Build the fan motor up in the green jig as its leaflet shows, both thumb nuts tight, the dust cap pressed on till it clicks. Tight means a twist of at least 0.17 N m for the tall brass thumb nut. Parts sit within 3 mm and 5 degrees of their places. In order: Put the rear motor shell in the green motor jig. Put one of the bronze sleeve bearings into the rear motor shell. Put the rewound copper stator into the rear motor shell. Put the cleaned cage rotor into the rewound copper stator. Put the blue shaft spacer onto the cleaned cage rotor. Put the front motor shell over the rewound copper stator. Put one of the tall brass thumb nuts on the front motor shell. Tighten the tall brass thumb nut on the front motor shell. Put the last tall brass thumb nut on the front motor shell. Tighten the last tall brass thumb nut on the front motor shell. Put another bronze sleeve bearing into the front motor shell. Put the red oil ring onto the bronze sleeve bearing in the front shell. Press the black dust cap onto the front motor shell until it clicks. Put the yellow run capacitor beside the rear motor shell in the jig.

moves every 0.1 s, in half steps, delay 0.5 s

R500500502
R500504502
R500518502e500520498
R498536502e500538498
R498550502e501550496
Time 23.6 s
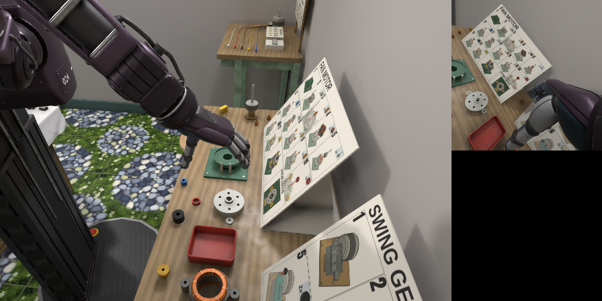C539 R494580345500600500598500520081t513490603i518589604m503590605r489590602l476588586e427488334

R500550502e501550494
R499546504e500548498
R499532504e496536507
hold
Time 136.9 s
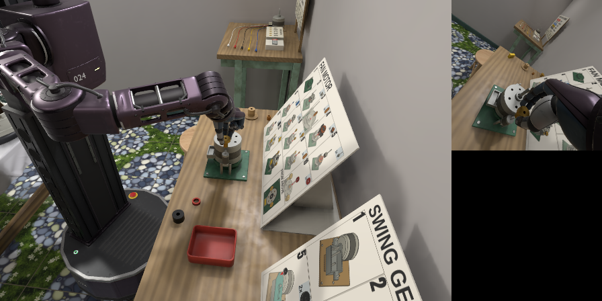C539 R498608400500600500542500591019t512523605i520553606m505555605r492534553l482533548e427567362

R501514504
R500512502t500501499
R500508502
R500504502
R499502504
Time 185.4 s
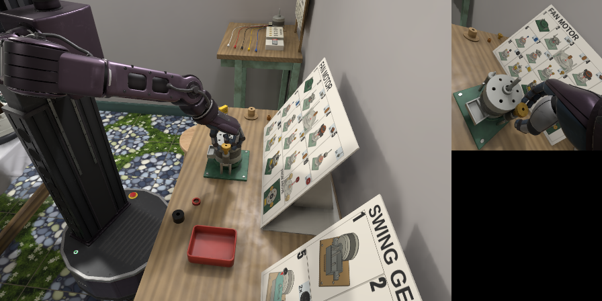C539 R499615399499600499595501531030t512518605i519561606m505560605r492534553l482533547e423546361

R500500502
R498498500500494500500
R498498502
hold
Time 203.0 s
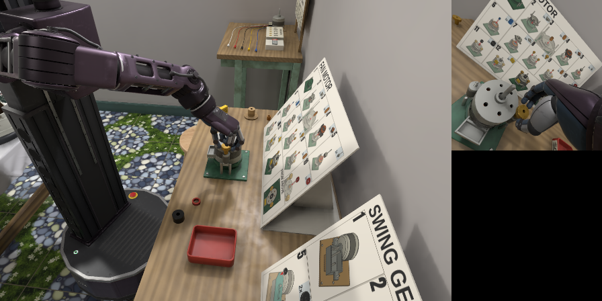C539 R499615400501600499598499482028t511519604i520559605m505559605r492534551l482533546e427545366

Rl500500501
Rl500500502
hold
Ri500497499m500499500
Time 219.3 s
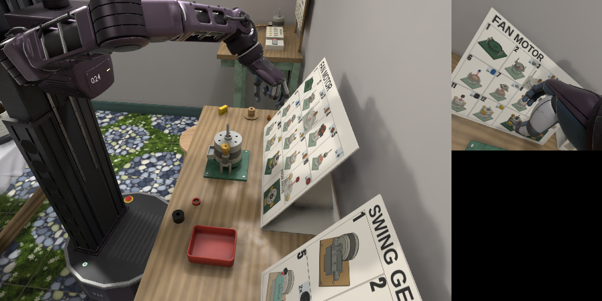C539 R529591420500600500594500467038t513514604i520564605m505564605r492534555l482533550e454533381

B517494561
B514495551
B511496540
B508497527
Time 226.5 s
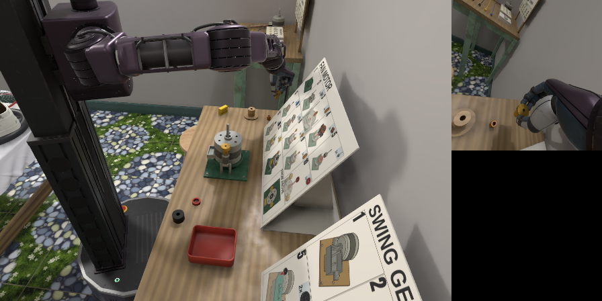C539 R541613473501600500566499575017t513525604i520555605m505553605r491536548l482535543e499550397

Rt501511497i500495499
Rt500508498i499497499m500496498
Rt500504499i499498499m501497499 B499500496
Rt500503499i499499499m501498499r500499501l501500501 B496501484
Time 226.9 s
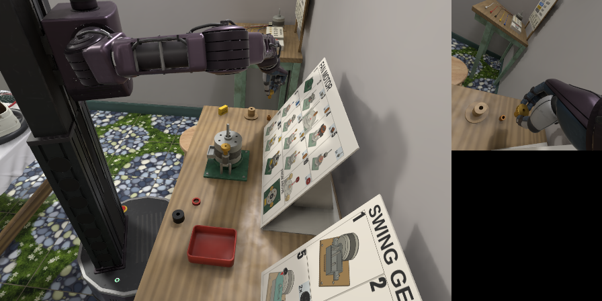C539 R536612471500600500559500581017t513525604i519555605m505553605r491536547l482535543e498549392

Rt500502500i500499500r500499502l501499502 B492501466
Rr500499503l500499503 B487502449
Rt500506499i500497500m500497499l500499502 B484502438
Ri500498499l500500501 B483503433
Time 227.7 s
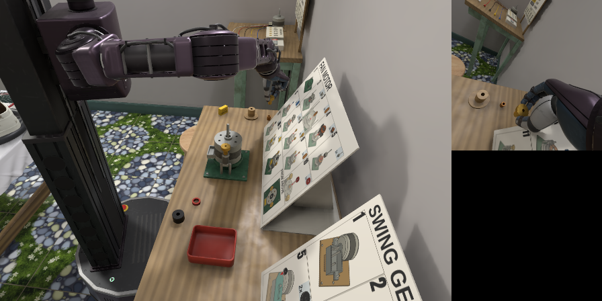C539 R535612459500600500566500575019t512523605i520556605m506554605r492535549l482534545e490549383

Rl501499502 B496500484
Rt501502500m500499499
Rt501505499i499498500m500497499r500500501
Rt501511497i499496499m500495498r500500499
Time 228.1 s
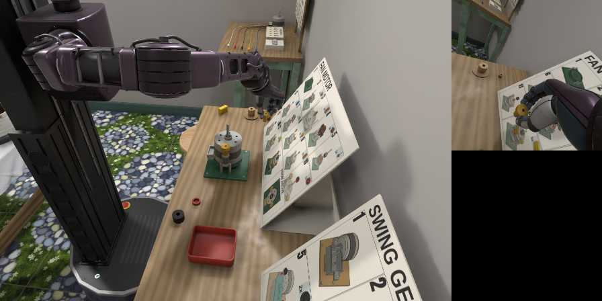C539 R528612433500600500579500562019t512524605i520556605m506554606r492535551l482534546e470549367

Rt501517495i499493499m500492497r500500498l500500498
Rt501515495
Rt501513496r500500498
Rt500510497i500495499m499494498r500500498l501501498
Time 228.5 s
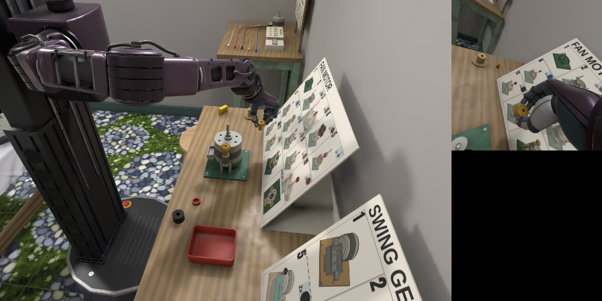C539 R524612424500600500583500556020t512523604i520556605m505554605r492534553l482533548e463549362

Rt500508498i500496499m499495498r500500498
Rt500506499i500497499m500496499r500501498l500501498
Rt500504499i499498499m500497499
R491494502500496500500t500503499m500498499
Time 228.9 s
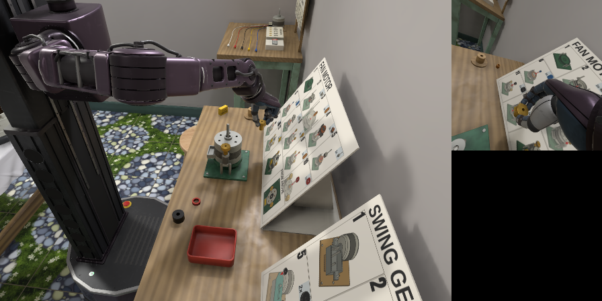C539 R525612424500600500582500557017t513525604i520556605m506553605r492534552l482533547e463549362

R481482502500486500500t500503499i500499500r500500501l500500501
R466474499500476500500t500504499r500500502l500500502
R453476498500468500500t500508498i500497499m500496498
R445484498500464500500t500511497i499495498m500495498r500501499l500501500
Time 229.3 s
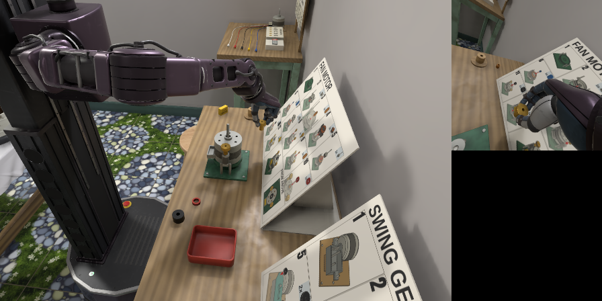C539 R525612424500600500582500557017t513525604i520556605m505553605r492534549l483534545e463549362

R441488499500462500500i499495499l500501498
R439492499500462500500t501512497i499495499m500494498
R439496499500462500500t501513497i499494499r500501498e477506472
R445500500500466500500t501512497
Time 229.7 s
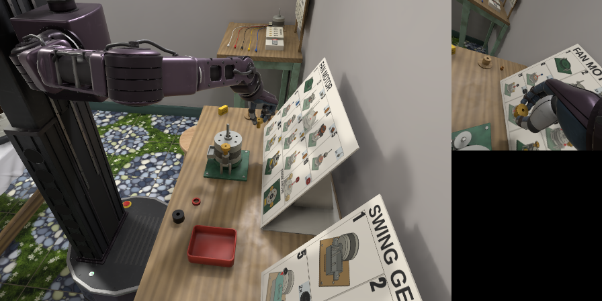C539 R522609424500600500577500563019t513524604i520556605m505553605r492535549l482534545e461548360

R457508501500476500500t501509498i499495499m500495499l500500499
R471512500500486502500t501506498i499497499m500496499
Rt501504499i500498499m500497499
Rt500503499m500498499r500499501l501499501
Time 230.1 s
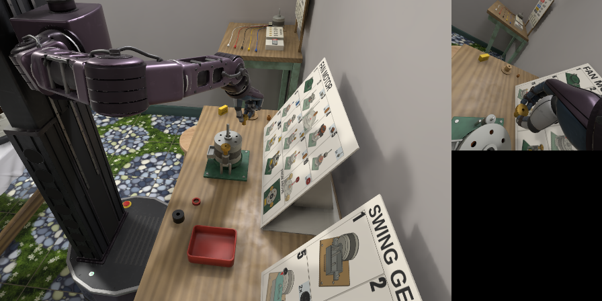C539 R510607423501600500559499581017t512525604i520555605m505553605r492536549l482535544e456550353

Rt500502500i500499500r500499502l501499502
Rm500499499r500499503l501499503
Rt500505499i499498500m500498499
Rt500505499
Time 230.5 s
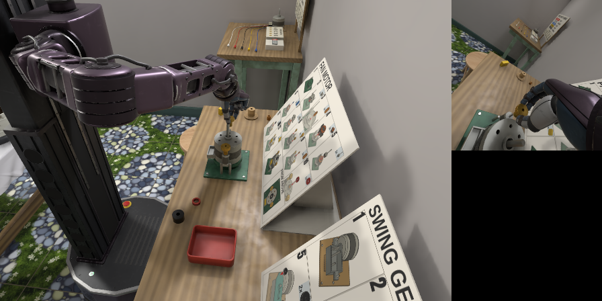C539 R502608423501600501543499590017t513525604i520556605m506553605r492536547l482535543e453551350

Rt500503499i500499500m500499500
Rr500499501l500500501
Rt500502500r500499502
R501502504501500504500t500501500i500499500l500500502
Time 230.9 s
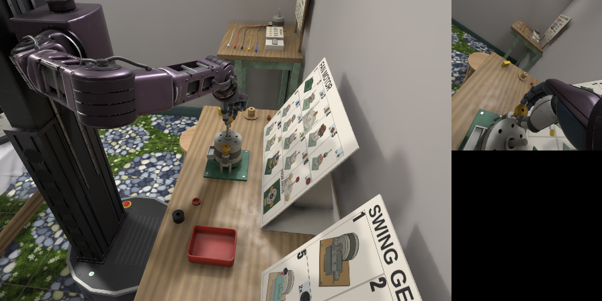C539 R501608423500600500543499590019t513523605i520556605m506553605r492535549l482534545e453551349

R507506506504500509500r500500502
R509510506506500511500i500500499m500499500
R505510505506500511500l500499501
R501506504r500500501
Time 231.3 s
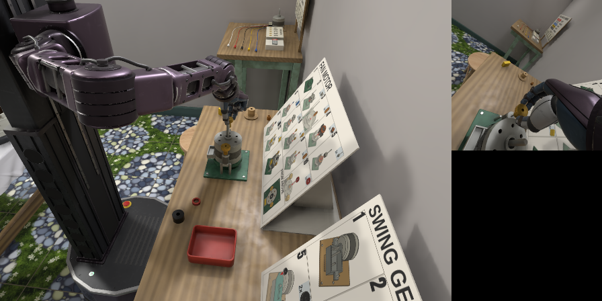C539 R501608423500600500543500590019t513524604i520556605m506554605r492535551l482534546e453551349

R500500502502500502500
Rt500504499i500499500m500498499
Rt500506498i499498500r499500499l500501499
Rm499497498r499500498l500501498
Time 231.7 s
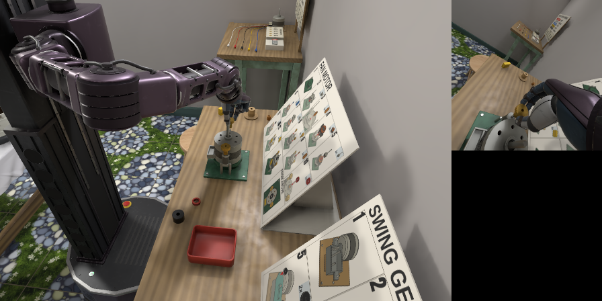C539 R502610423495600503543500590019t513523605i520556605m506554606r492534553l482534548e455553351

Rt500506499i499497500
Rt501508498i500495499m500495498r500500498l501500498
Rt501513496i500493498m500493498r500500498l501501498
Rt501512496m500494498r500500498
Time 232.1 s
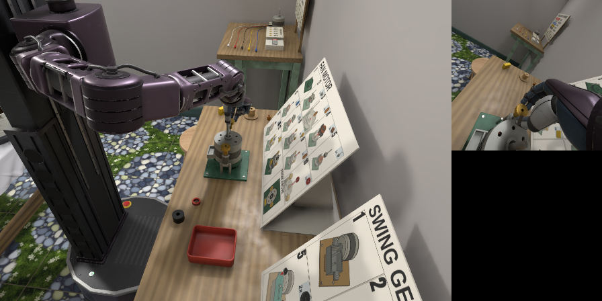C539 R503610423492600504543500590020t513523605i520556605m506554606r492534554l482533549e455555351

R500500502t501509498i499496499m500496499r500500498l500500498
R499504504503500503500t500507499i499497500m500497499r500501498l500500498
R499506504505500503500t500506499
R500506502505500503500t500505499i500498500m500498499
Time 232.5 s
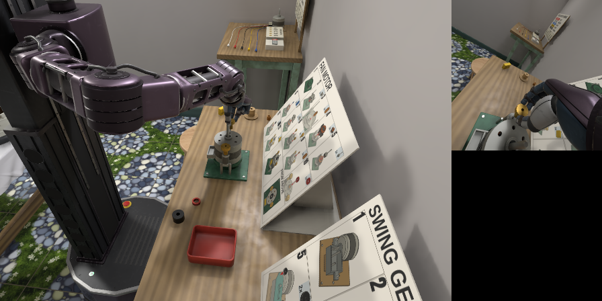C539 R503610423492600504543499590018t513525604i520556605m505553605r491534552l482534547e455555351

R500504500505500503500t500503499l500500501
R500506500505500503500t500502499i500499499m500499499r500500502l500500502
R500508500505500503500m500499500l500499503
R500510500503500503500t500502500r500499503
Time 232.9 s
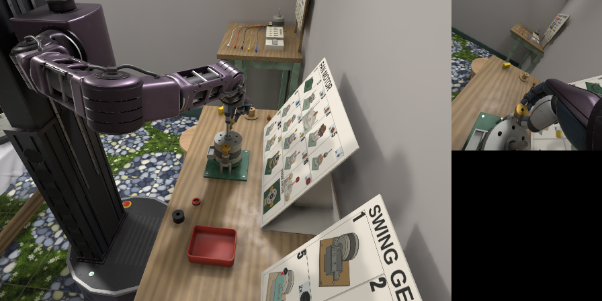C539 R503611424491599505543499590017t513525604i520556605m505553605r492534549l482534544e455555351

R498508500t500505499i499497500m500498500
R498504502t501510498i499495499m500496499r500500501l501500500
Ri499494499r500501498l501501498
Rt501507499i500496499
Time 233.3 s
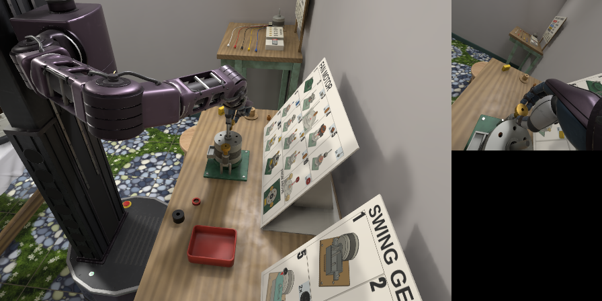C539 R503612424489599509543496590018t513524604i520556605m506553605r491535549l482534544e455558350

Rt501504499i500497499m499498499
Rt501503499m499499499
Rt501502500i499498500l500500501
Rm500501500r500499501l500499502
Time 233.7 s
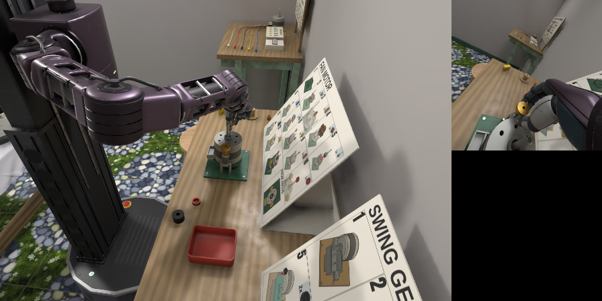C539 R503613423488599511543495590017t512525604i520556605m506552605r492534552l482533546e455559350

Rt500502500i500499500r500499502
R500500502t500502499r500499503l500499502
R498502502t500501499m500499500l500500502
R498502502r500500502
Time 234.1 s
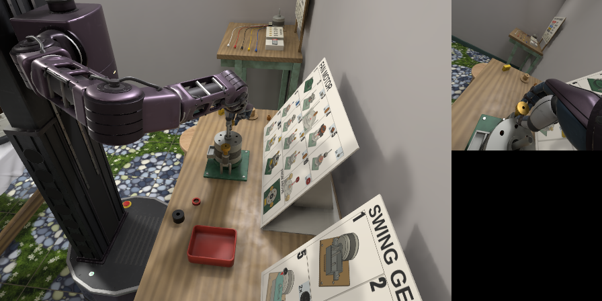C539 R503613423488599511543495590017t513525604i520556605m505552605r492535550l482534545e455559350

hold
R500500502t500503500
Rt500505499i499497499m500498499
Rr500500499l501500499
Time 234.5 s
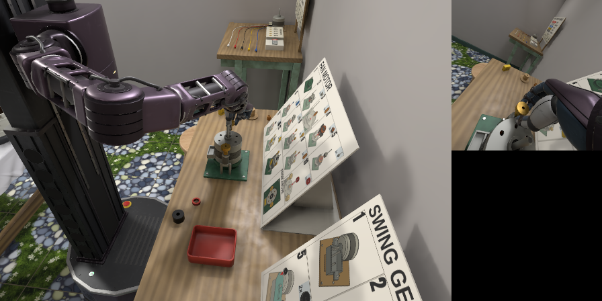C539 R503613423488599511543495590018t513524605i520557606m505553605r492534551l482533546e455559350

Rt500503500m500499500
Ri500498500
Rt501502500i500499500
hold
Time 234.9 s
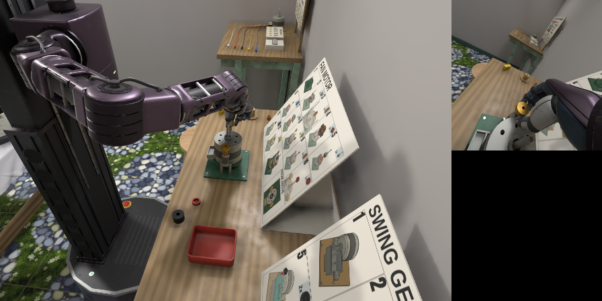C539 R503614423488599511543495590018t513524604i520556605m505552605r492534553l482533548e455560350

Rr500500501l500500501
Rt500502499m501500500
R498500502
R498502502i500499500l500500501
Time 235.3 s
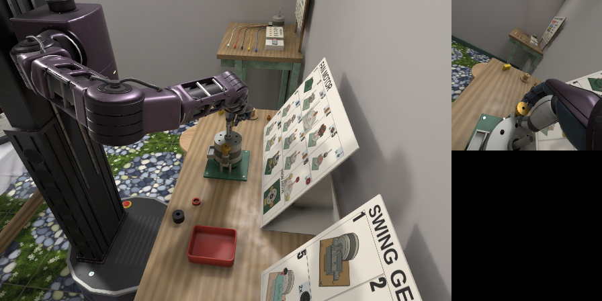C539 R503614423488599511543495590018t512524605i520556605m505552605r492534553l482533547e455560350

R498504502t500501500r500500501
R500506502
hold
hold
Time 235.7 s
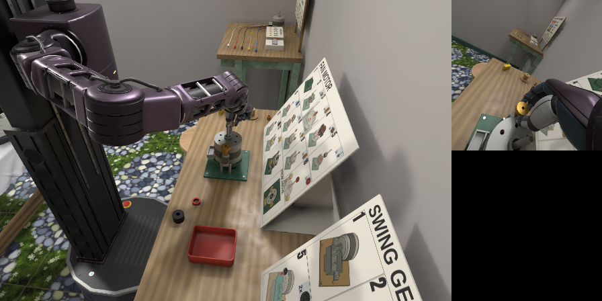C539 R503614423488599511543495590018t513524605i520556605m505552605r492534553l482533548e455560350

hold
hold
R497502503t500501500
Rt500499500i500499500
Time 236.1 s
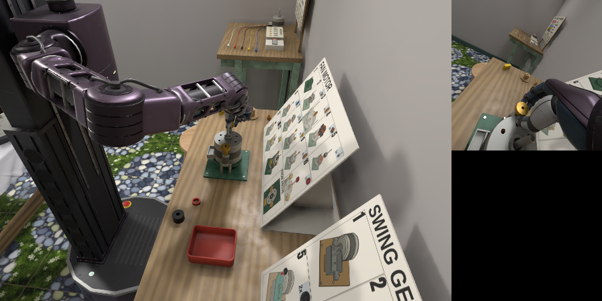C539 R503615423488599511543495590019t513523605i520556606m506552605r492534554l482533549e455560350

Rt500498500i500502500m500502500
Rt500495500i500505500m500505500
Rt501493500i500507500m500509500
Rt501493500i500503500r500500501l500500501
Rt500493500
